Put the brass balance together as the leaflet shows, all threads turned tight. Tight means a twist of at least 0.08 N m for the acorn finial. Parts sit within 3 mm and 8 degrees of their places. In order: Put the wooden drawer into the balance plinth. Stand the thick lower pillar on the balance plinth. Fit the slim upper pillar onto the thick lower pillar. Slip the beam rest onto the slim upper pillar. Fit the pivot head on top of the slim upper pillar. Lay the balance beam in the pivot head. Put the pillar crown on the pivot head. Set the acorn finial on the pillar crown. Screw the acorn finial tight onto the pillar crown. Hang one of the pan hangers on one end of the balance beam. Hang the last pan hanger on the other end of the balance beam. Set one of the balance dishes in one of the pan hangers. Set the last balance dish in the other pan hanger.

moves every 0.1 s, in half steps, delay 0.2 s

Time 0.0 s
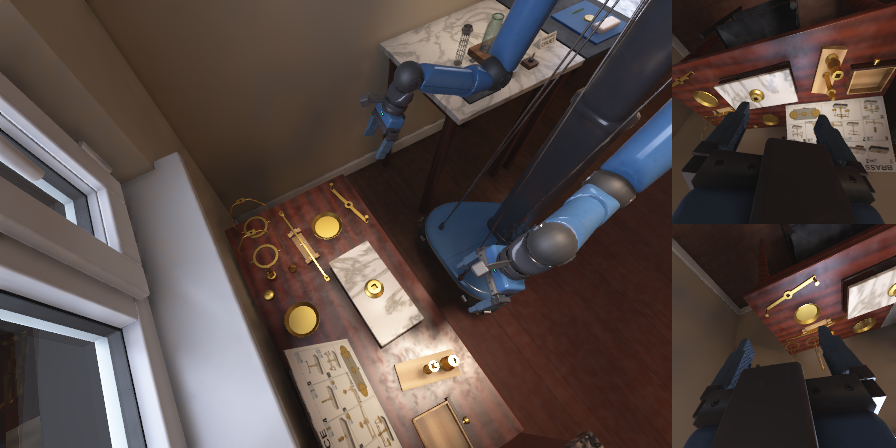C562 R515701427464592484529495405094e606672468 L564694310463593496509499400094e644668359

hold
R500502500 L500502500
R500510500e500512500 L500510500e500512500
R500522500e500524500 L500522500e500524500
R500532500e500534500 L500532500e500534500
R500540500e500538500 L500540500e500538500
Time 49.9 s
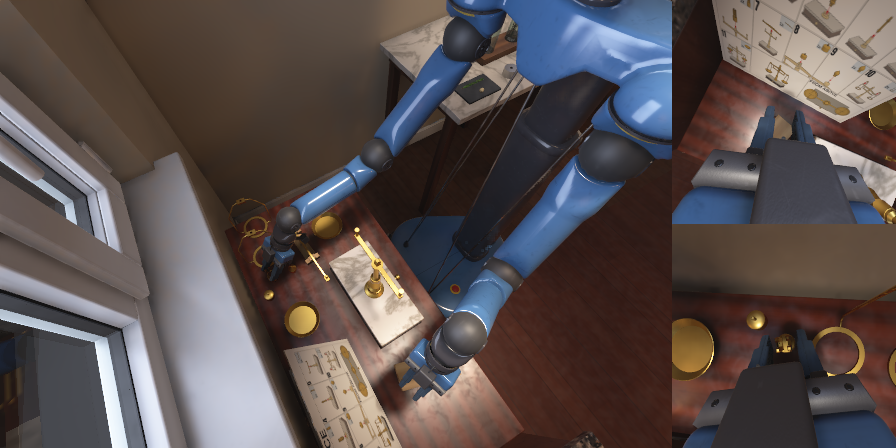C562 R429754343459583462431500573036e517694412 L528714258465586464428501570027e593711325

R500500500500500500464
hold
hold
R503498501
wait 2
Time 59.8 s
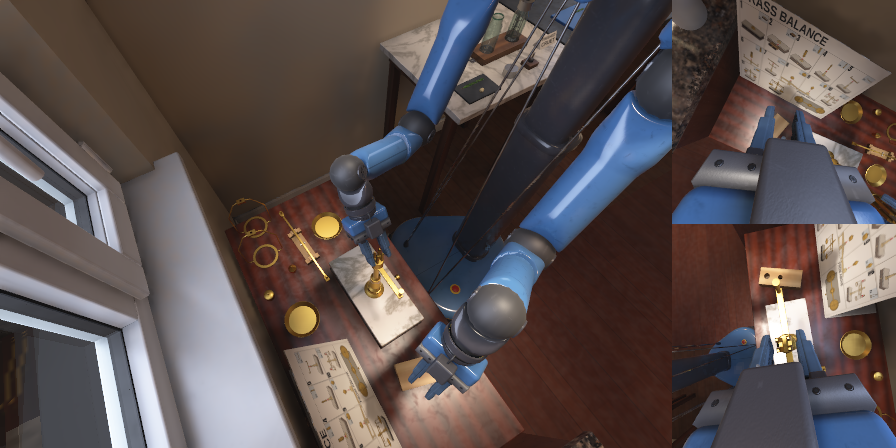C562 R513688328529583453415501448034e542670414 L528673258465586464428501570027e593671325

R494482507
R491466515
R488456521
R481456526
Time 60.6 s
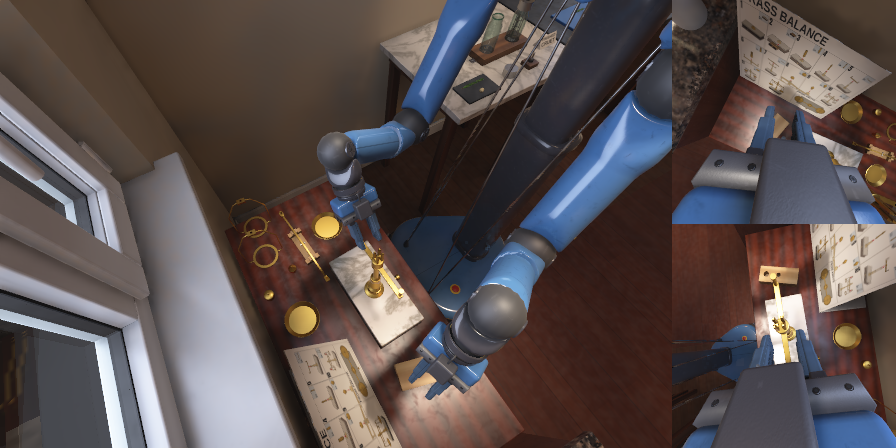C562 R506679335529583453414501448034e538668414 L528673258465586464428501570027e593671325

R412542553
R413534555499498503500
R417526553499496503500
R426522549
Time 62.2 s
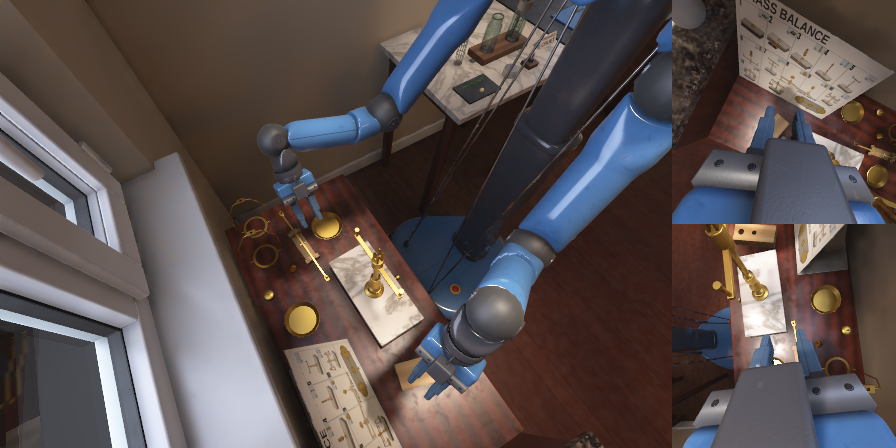C562 R471695357530583453416500446034e521664423 L528676258465586464428501570027e593673325

R500550500e500542500 L500550500e503544503
R500548500e500542500 L500548500e503544503
R501542502e500540500 L500542500e500542500
R501538502e500538500 L500538500e500540500
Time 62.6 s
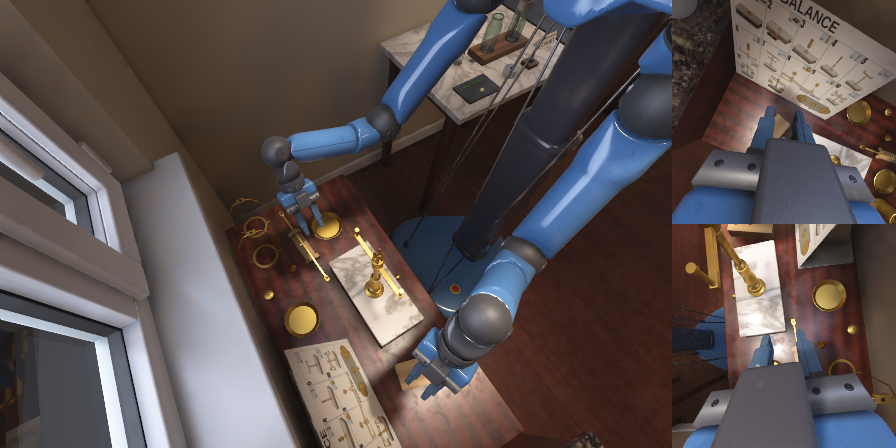C562 R471705357530583453416500446034e521673423 L528687258465586464428501570027e593682326

R500536500e497538499 L500536500e500538500
R500538500e499538498 L500538500e500540500
R500536500e499538498 L500538500e500540500
R500538500e499538498 L501540502e500540500
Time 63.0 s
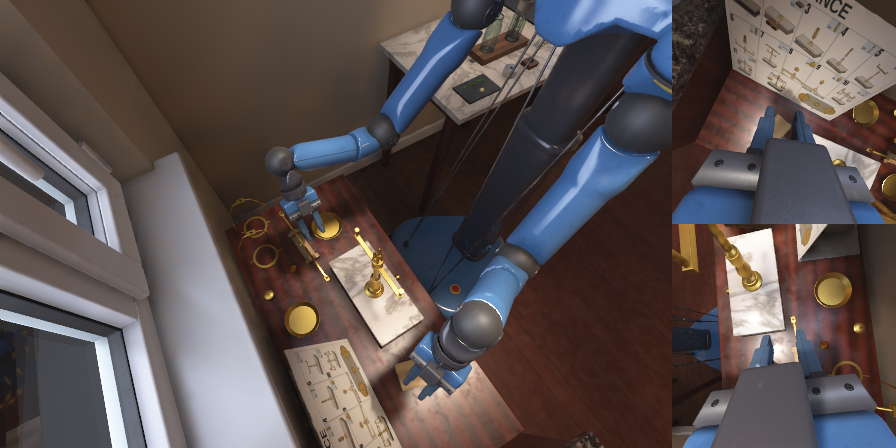C562 R471713357530583453416500446034e521682423 L528694258465586464428501570027e593691326

R500536500e499538498 L501536502e500540500
R500538500e499540498 L500536500e499540498
R500538500e499540498 L500538500e499540498
R500538500e500540500 L502540499e500540500
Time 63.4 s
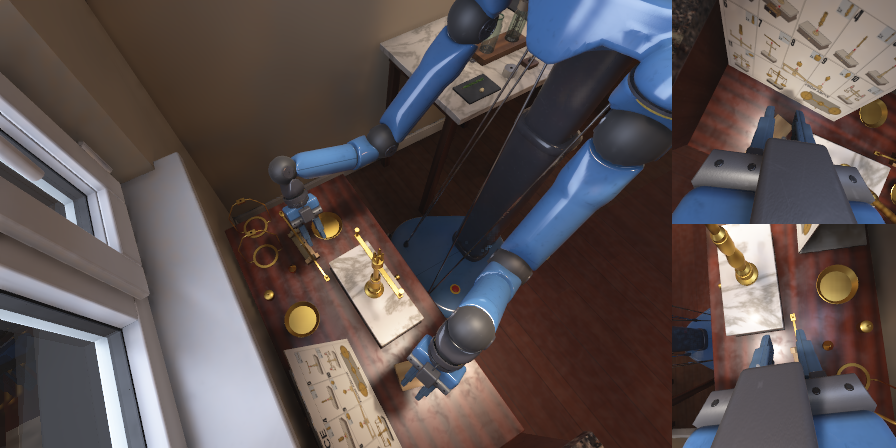C562 R471722357530583453416500446034e521691423 L528704258465586464428501570027e593700326

R500540500e500540500 L502540499e500540500
R503540501e500540500 L500540500e500540500
R503538501e500540500 L501538502e500540500
R500538500e499538498 L501538502e500540500
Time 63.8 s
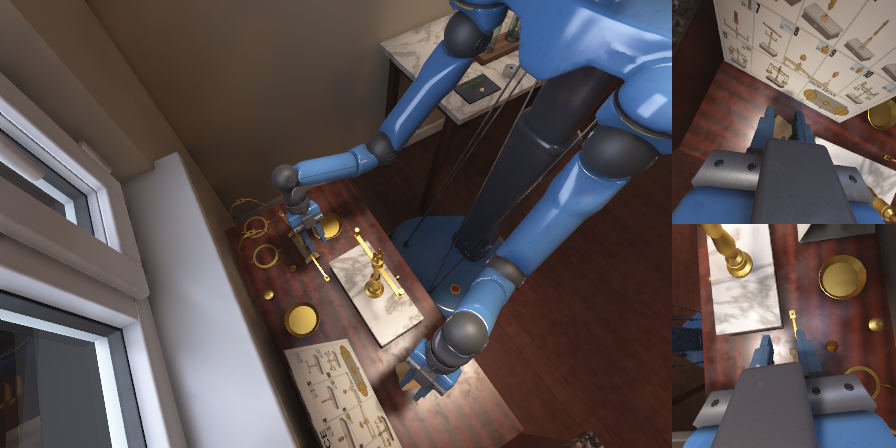C562 R471732357530583453416500446034e521700423 L528713258465586464428501570027e593709326

R500536500e497538499 L500536500e499538498
R500530500e497538499 L500530500e496536495
R500520500e497530499 L500518500e496528495
L500508500e497514497
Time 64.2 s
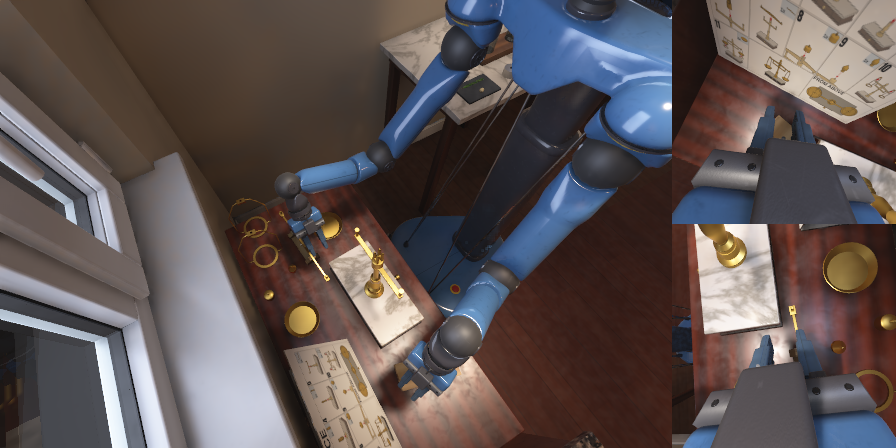C562 R471740357530583453416500446034e521708423 L528722258465586464428501570027e593718326

hold
hold
hold
hold
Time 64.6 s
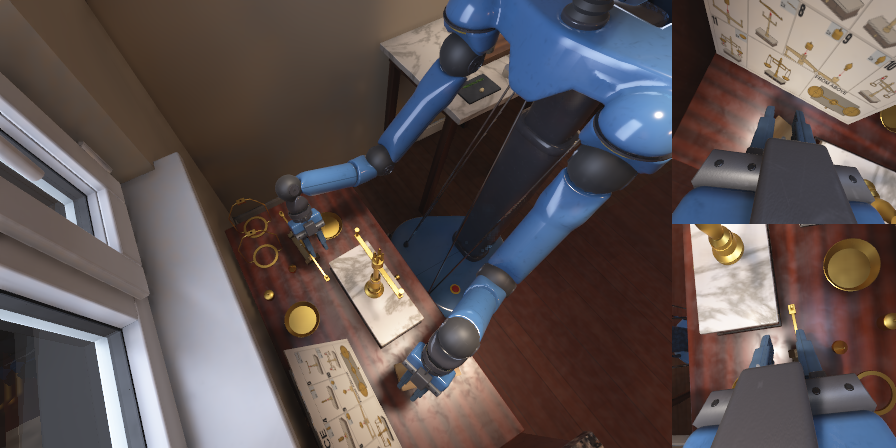C562 R471741357530583453416500446034e521712423 L528723258465586464428501570027e593721325

R486506517500498500490
R468510536
R447514557
R431518575502498499500
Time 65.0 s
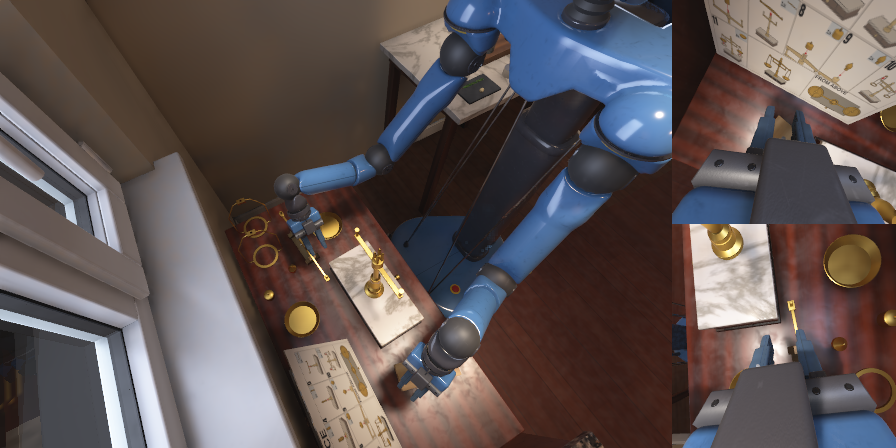C562 R469742359531583453416500445034e520712423 L528723258465586464428501570027e593721325

R421520582500496500500
R426520578500496500500
R443514559
R463508539
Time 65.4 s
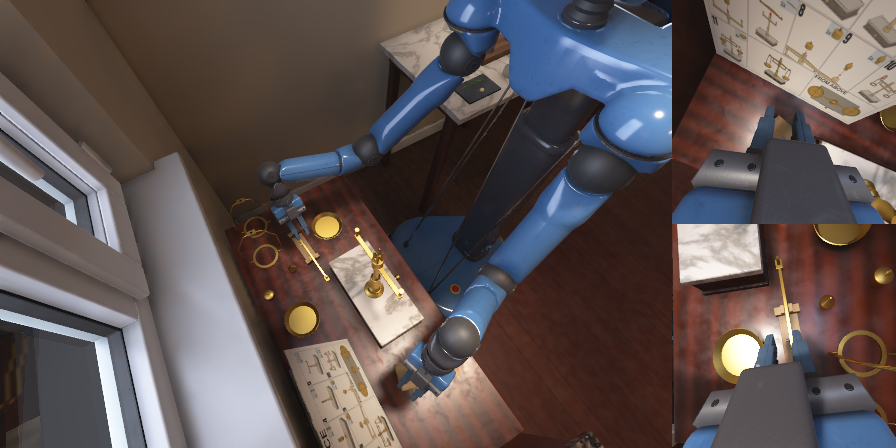C562 R453746376532582454418500443024e511707429 L528723258465586464428501570027e593721325

R482504519501500502500
hold
hold
hold
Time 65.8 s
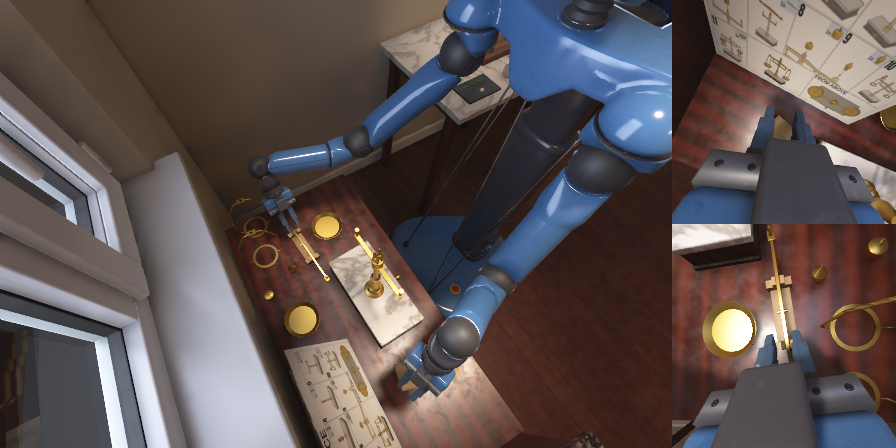C562 R447748383533583454418500443024e504701432 L528723258465586464428501570027e593721325

hold
hold
R499502498
hold
hold
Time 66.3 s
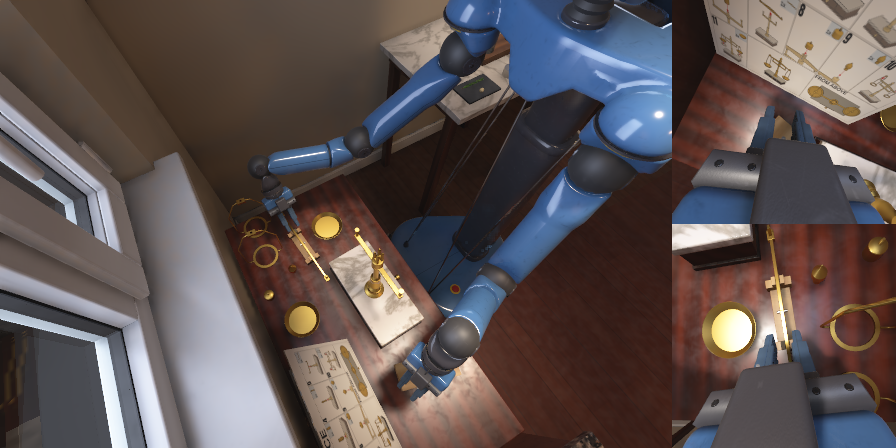C562 R446748383532583454418500443024e504701432 L528723258465586464428501570027e593721325

hold
R506512493
R509526487
R513534485
R511534486
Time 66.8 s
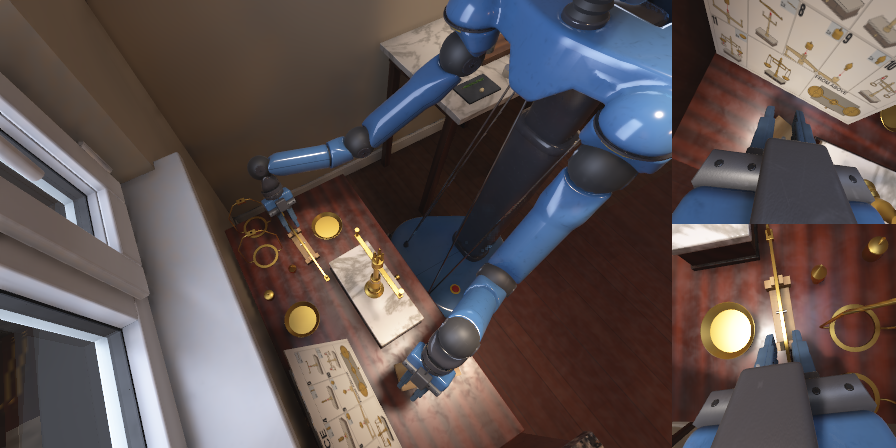C562 R447749382532583454418500443024e505701432 L528723258465586464428501570027e593721325

R508528490
R506520493
R505512496
hold
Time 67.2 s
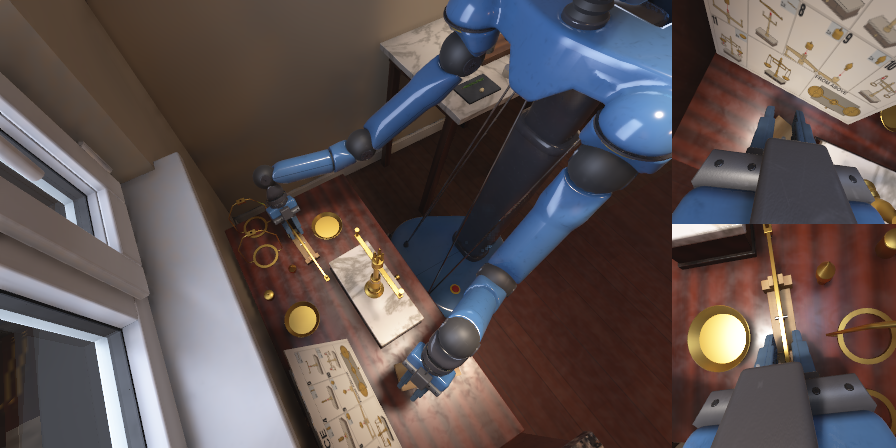C562 R449757379532583454418500443024e506702430 L528723258465586464428501570027e593721325

hold
hold
R500498500500500500476
hold
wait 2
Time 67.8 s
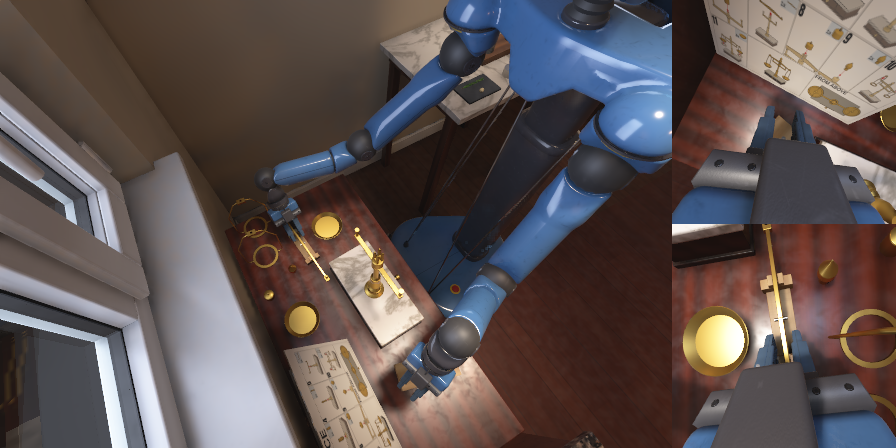C562 R449758378532583454418500443024e506702430 L528723258465586464428501570027e593721325

hold
hold
R500490500
R500472500
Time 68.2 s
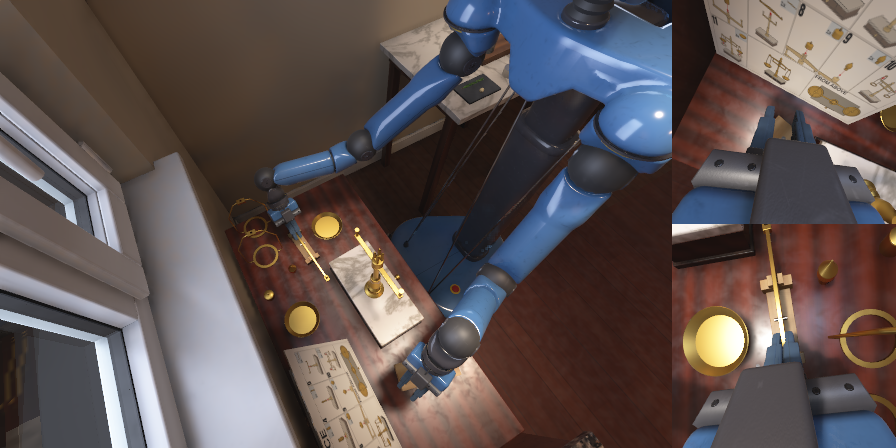C562 R449758378532583454418500443005e506702430 L528723258465586464428501570027e593721325

R508454490498502501500
R525444473498508501500
R545448449500512500500 L503498501
R562462428499516498500
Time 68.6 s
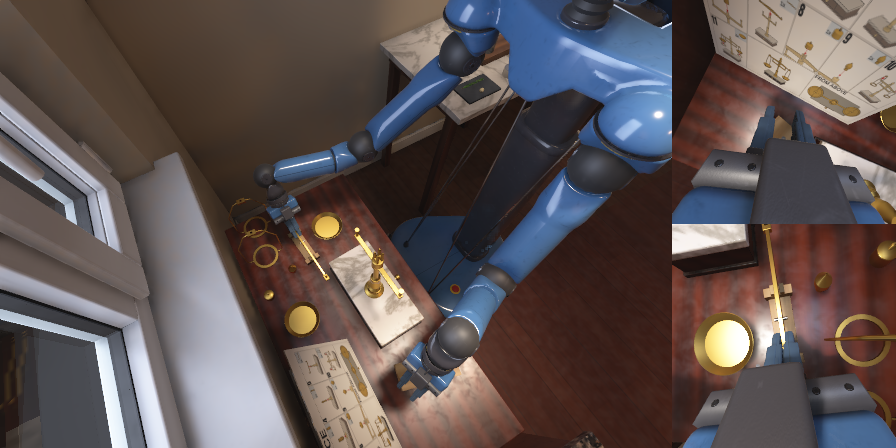C562 R451751377531583454417500444005e507704430 L528724258466587464428501570027e593721325

R570474418499520498500
R569480420499520498500
R556482435497516499500
R538486454497510499500
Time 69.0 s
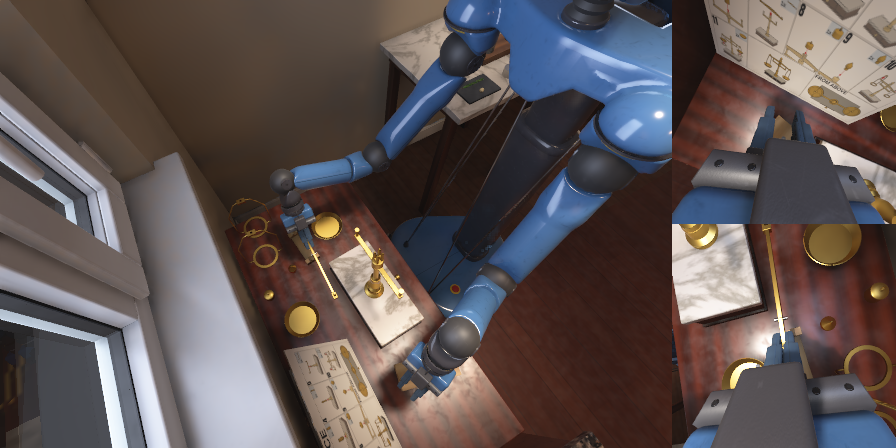C562 R464744361524583450410500456005e518712426 L528723258465586464428501570027e593721325

R521492475499506498500
R509496491
hold
R498498501498500501500
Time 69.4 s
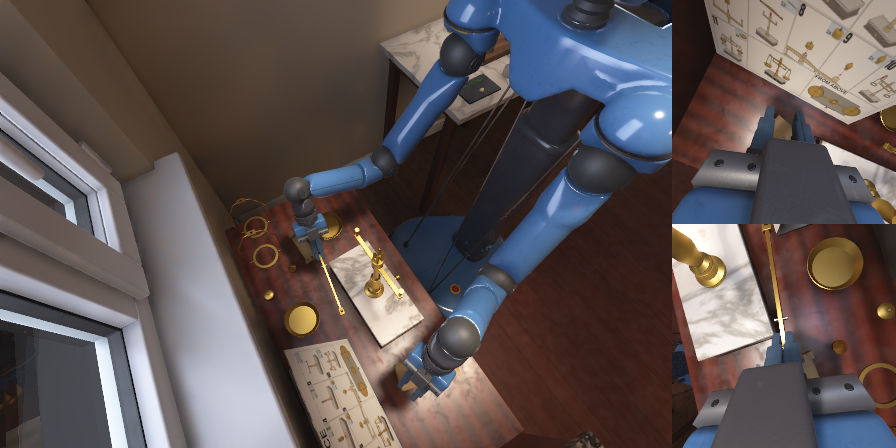C562 R472742352521583448407500463005e525715423 L528723258465586464428501570027e593721325

hold
hold
R501494502 L500496500
R503488501e500490500 L500488500e500490500
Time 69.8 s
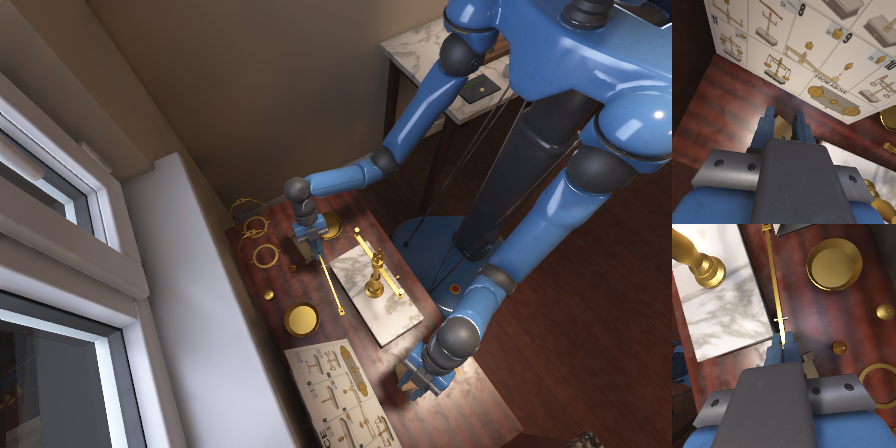C562 R471742352520583448407500463005e525715423 L528723258465586464428501570027e593721325

R500478500e500476500 L500478500e501478502
R500466500e500466500 L503468501e501468502
R501456502e500462500 L503460501e500462500
R503448501e497458499 L501450502e497458497
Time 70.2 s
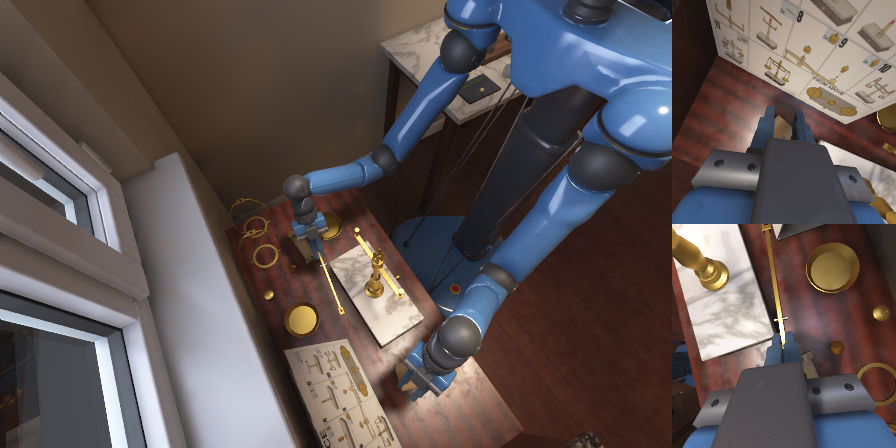C562 R471739352520583448407500463005e525713423 L528721258465586464428501570027e592719325

R500448500e497458499 L500448500e496456495
R500454500e497458499 L500456500e499458498
R500458500e500458500 L500460500e500460500
R500458500e500460500 L501460502e500460500
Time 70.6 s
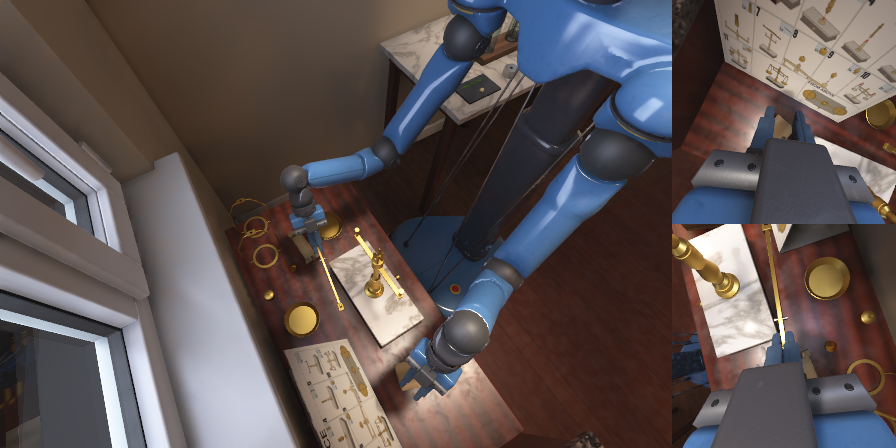C562 R471727352520583448407500463005e525704422 L528709258465586463428501570027e592710324

R501462502e500462500 L503462501e501462502
R501460502e500460500 L502460499e500460500
R501456502e500458500 L500458500e500458500
R502454499e500458500 L500456500e500458500
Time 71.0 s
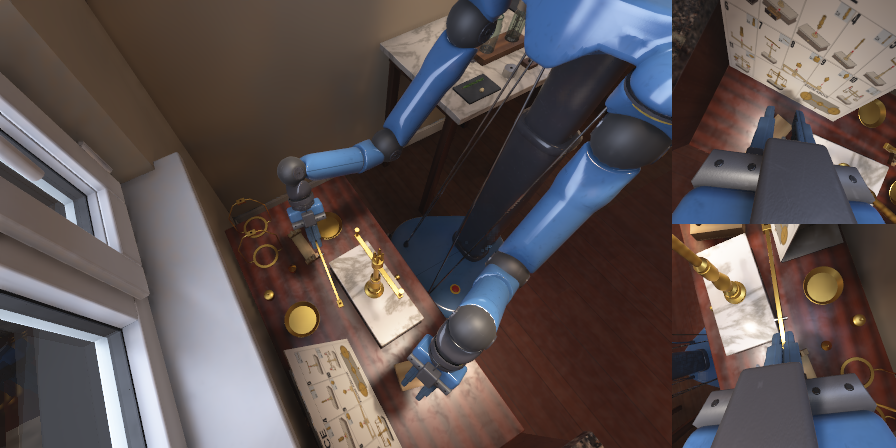C562 R471719352520583448407500463005e525695422 L528701258465586464428501570027e592701324

R502456499e500458500 L501458502e500460500
R500458500e500460500 L501458502e500460500
R500458500e500460500 L501460502e500460500
R501460502e500460500 L502460499e500460500
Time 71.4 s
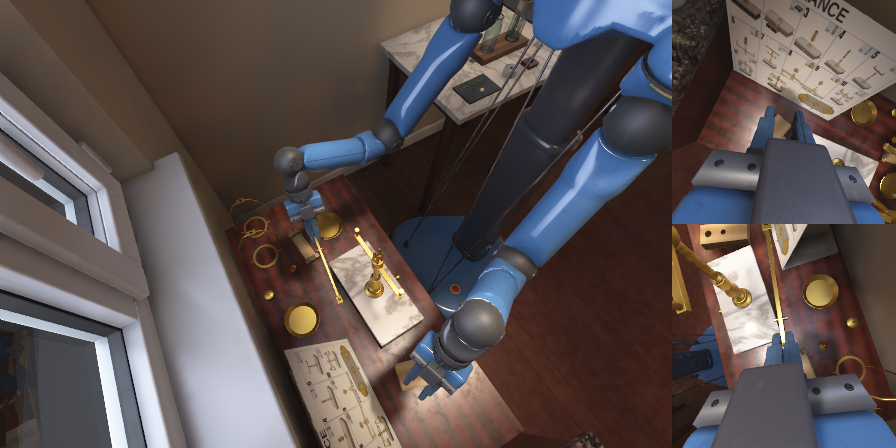C562 R472709352520583448407500463005e525686422 L528691258465586464428501570027e592692324

R501458502e500460500 L502460499e500460500
R500460500e500460500 L500460500e500460500
R500458500e500460500 L501460502e500460500
R501460502e500460500 L501462502e501462502
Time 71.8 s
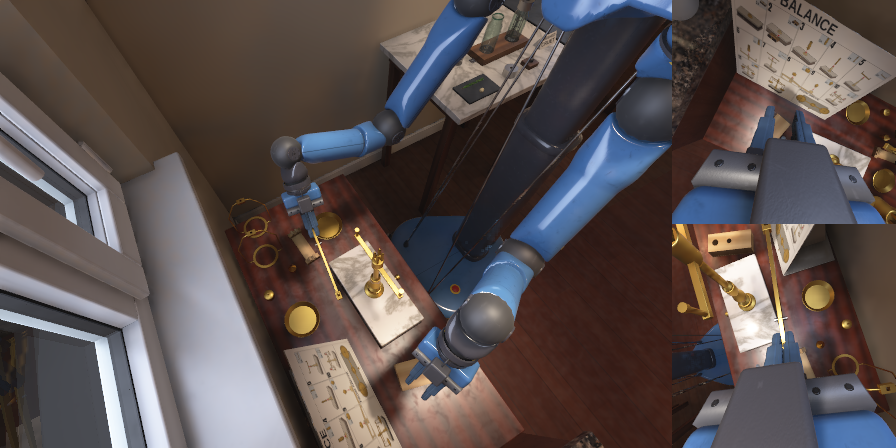C562 R471701352520583448407500463005e525677422 L528682258465587464428501570027e592683324

R501464502e501460502 L500466500e503462503
R502472499e503464501 L500474500e504466505
R502482499e503478501 L503484501e503480503
L503494501
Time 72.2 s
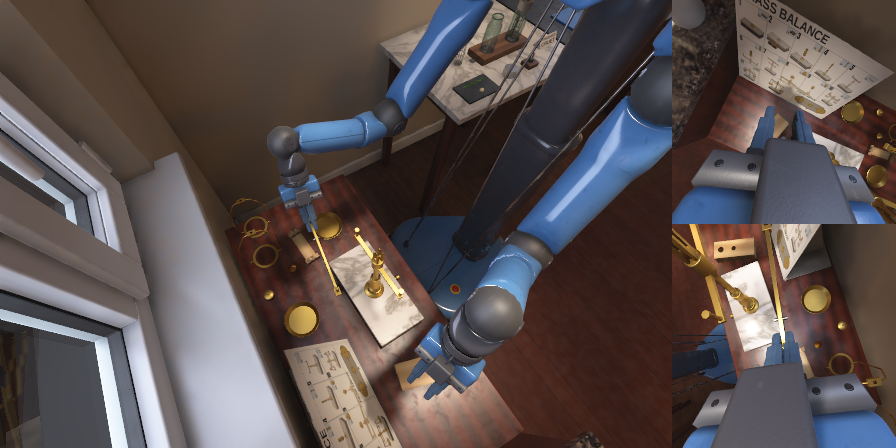C562 R471693352520583448407500463005e525668423 L528675258465587464428501570027e592674325

R501498502
hold
hold
hold
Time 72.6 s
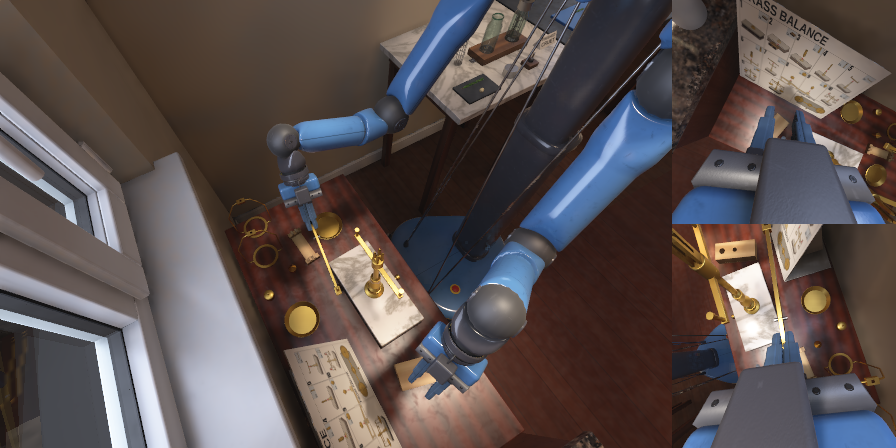C562 R472692352520583448407500463005e525665423 L528674258465586464428501570027e593671325

R511496486500502500500
R525496469500506500500
R546492451498508501500
R564486438497508499500
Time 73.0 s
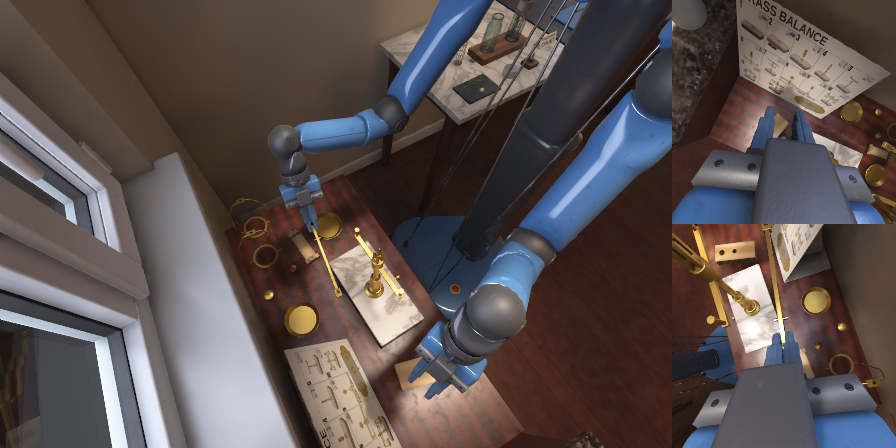C562 R473692350520583448406500465005e525665422 L528674258465586464428501570027e593671325

R577472438
R584458448500496500500
R585444470500484500500
R584434490499476498500
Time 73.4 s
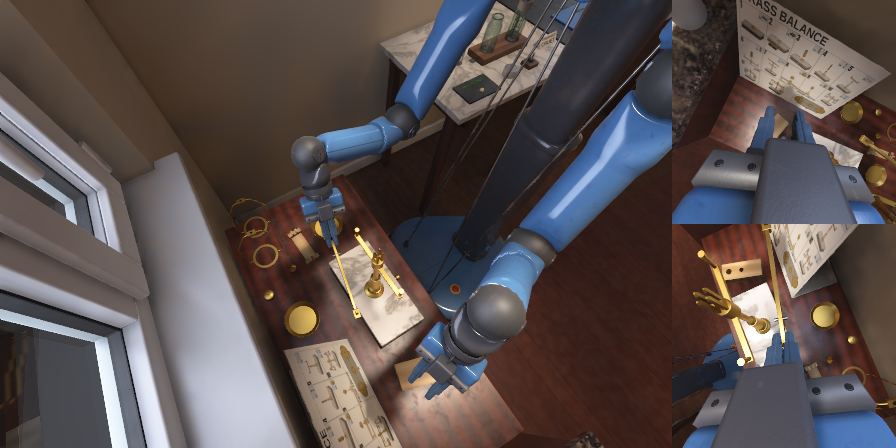C562 R488687337517583447405500469005e532668418 L528674258465587464428501570027e593671325

R578438502499472498500
R569456506497474499500
R540490506497484499500 L500498500
R514518502
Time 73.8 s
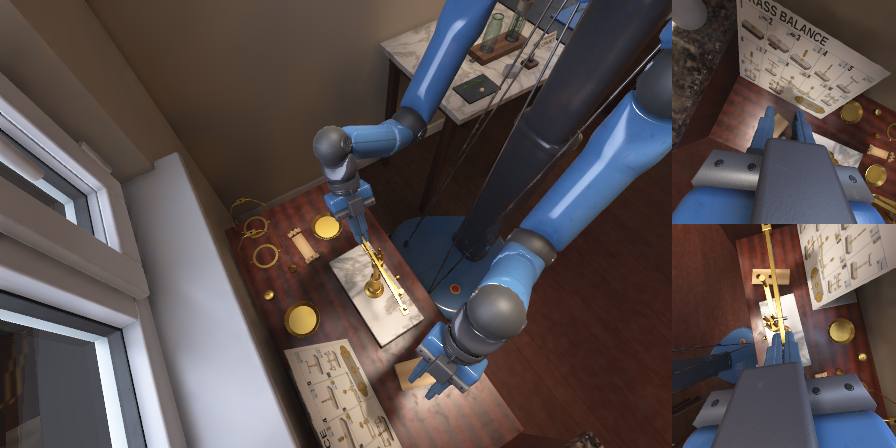C562 R505675334526583451412500453005e536668414 L528673258465586464428501570027e593671325

R503516501
R498506501500500500500
hold
R501498502
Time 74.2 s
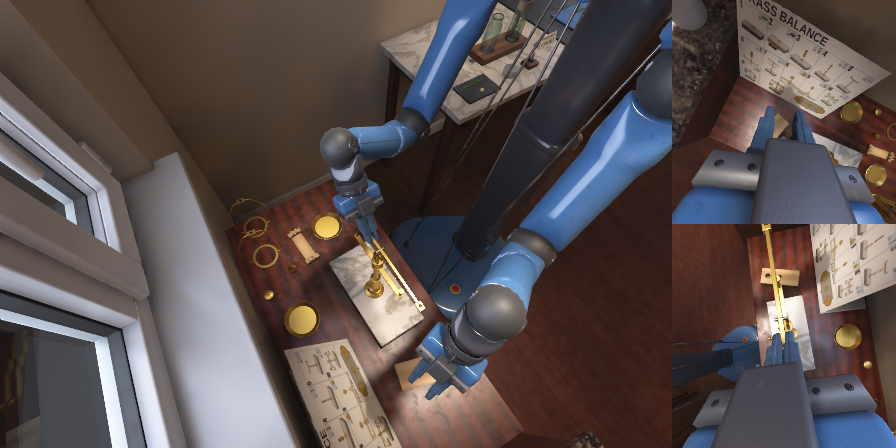C562 R509677335529583452414500449005e538669415 L528673258465586464428501570027e593671325

hold
R499500503500498500500
R497504503502498499500
R498510501
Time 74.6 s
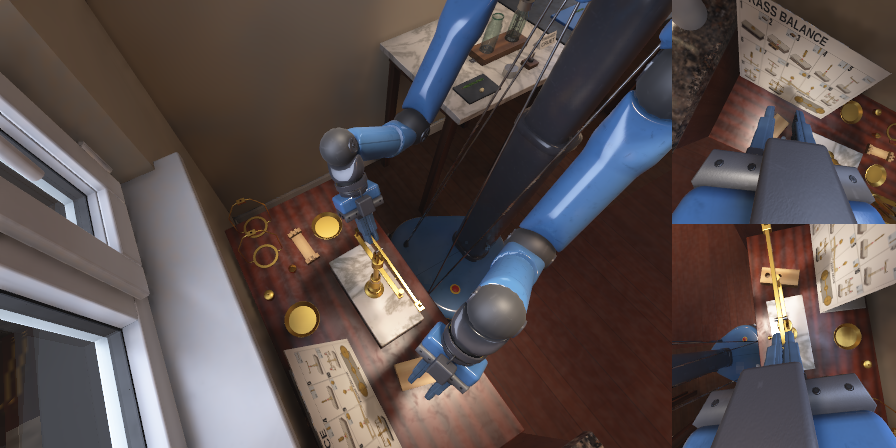C562 R509677335529583452414500448005e538669415 L528673258465586464428501570027e593671325

R500514500
R501520502
R501522502
R501522502
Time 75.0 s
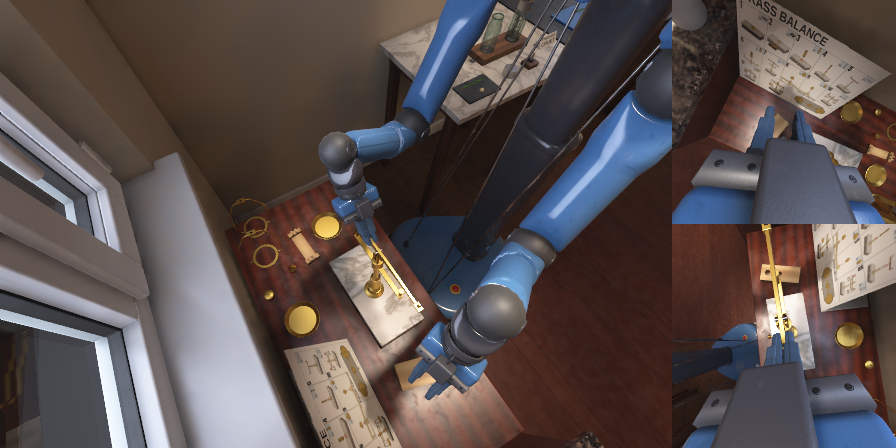C562 R508680335529583453415501448005e538669415 L528673258465586464428501570027e593671325

R500522500
R500524500
R501522502
R501512502
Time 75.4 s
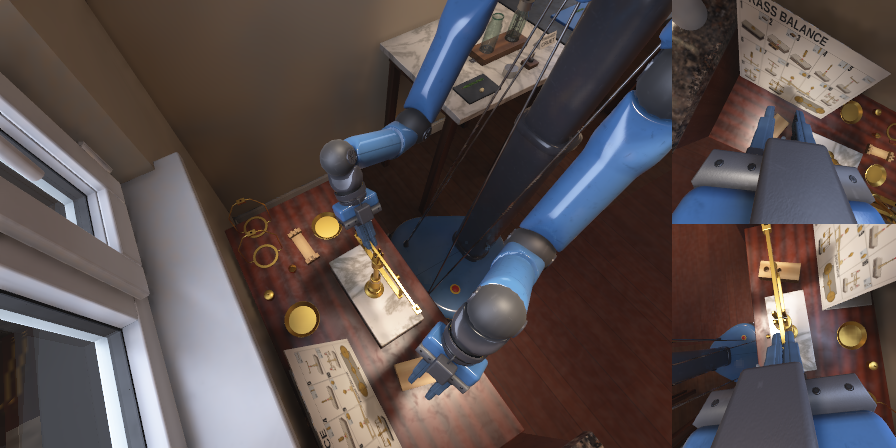C562 R508686335529583453415501448005e540670417 L528673258465586464428501570027e593671325

hold
hold
hold
R500504500502500499532
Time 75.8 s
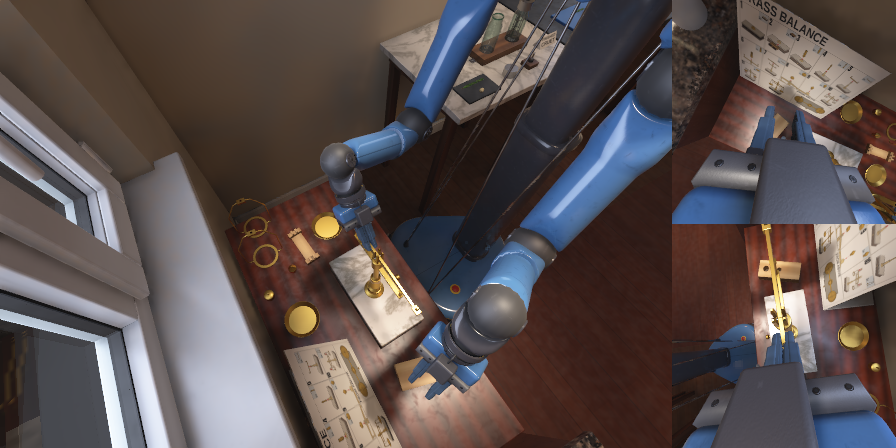C562 R509688335530583452415500448005e541671418 L528673258465586464428501570027e593671325

hold
hold
R500502500501500502500
hold
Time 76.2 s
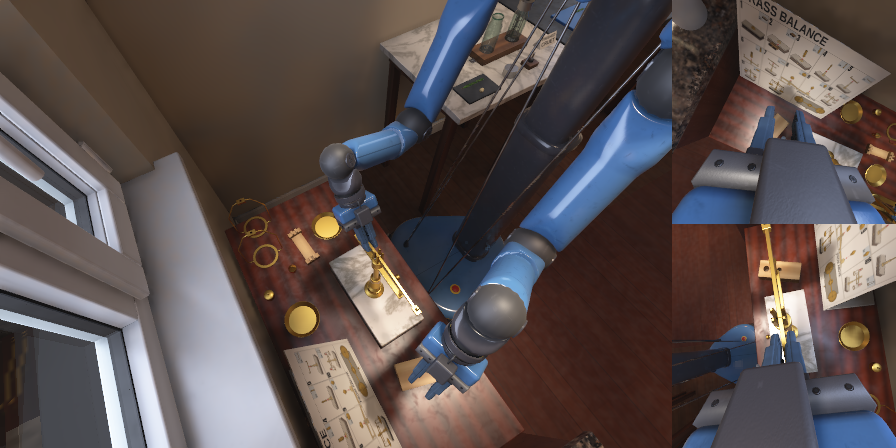C562 R508688335530583452415501448017e540671418 L528673258465586464428501570027e593671325

hold
R501496502
R495478509
R486462517
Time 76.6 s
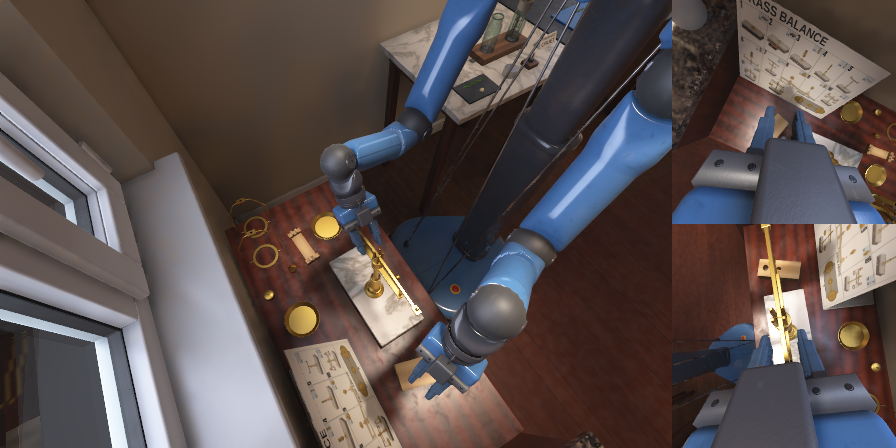C562 R508688335530583453415500448037e541671418 L528673258465586464428501570027e593671325

R463456519504510500500
R436460514508522499500
R404478502510536498500
R378498492513550499500
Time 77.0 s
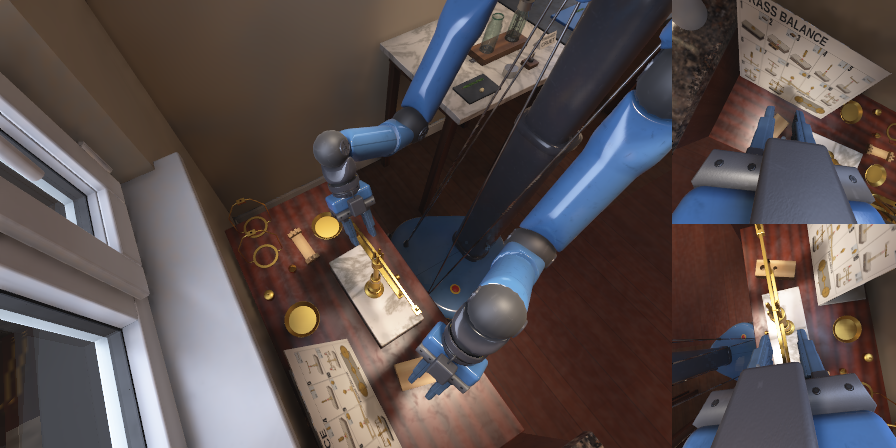C562 R502681338527584453412501453037e538670417 L528673258465586464428501570027e593671325

R370506489513554499500
R374504489510554498500
R404502493506542499500
R439502497503528501500
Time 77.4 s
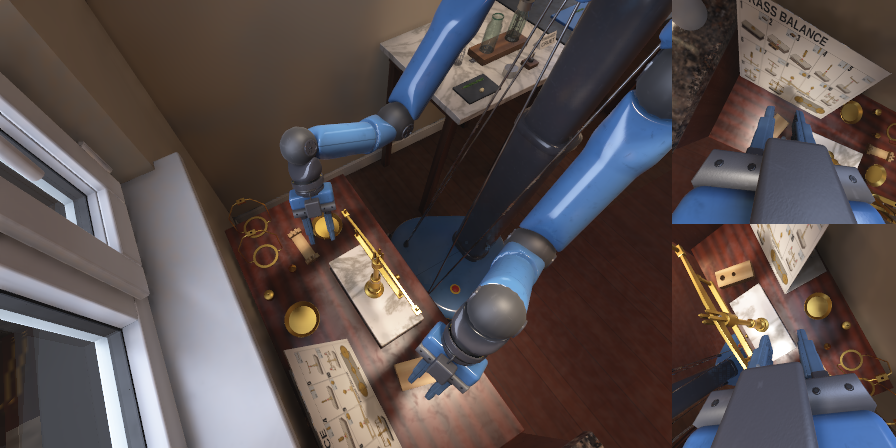C562 R476680337512588453401506487037e527662413 L528673258465586464428501570027e593671325

R471500498501516502500
R491498500
hold
hold
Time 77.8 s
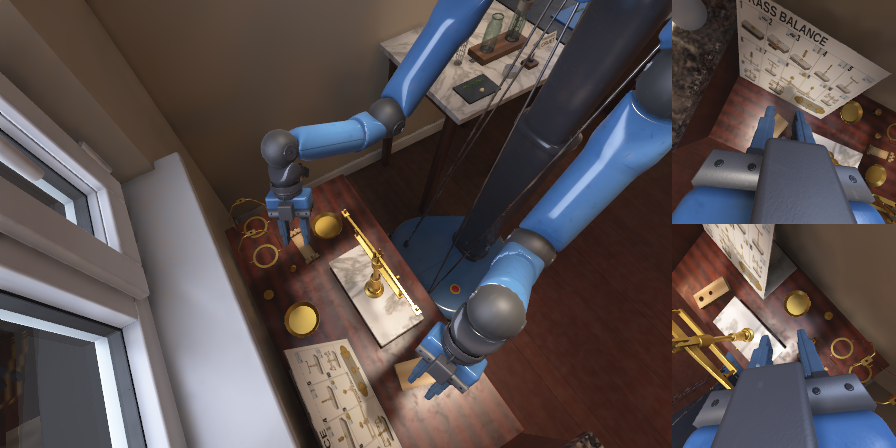C562 R464680336503589454400507506037e521656410 L528673258465586464428501570027e593671325

hold
R500506500 L500504500
R500512500e500512500 L500512500e500512500
R501520502e499522498 L501520502e499524498
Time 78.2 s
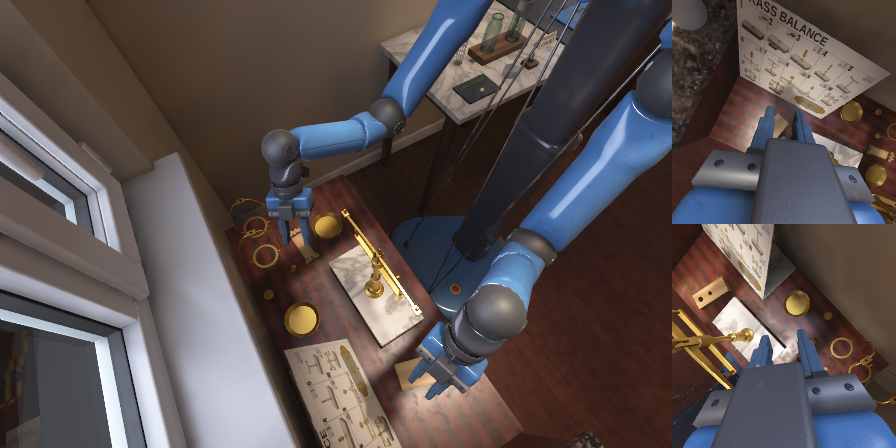C562 R464680336503589454400506506037e521656410 L528673258465586464428501570027e593671325

R500528500e499530498 L501528502e499530498
R500534500e499534498 L500534500e500536500
R500542500e500540500 L500544500e501540502
R500550500e501542502 L500550500e503544503
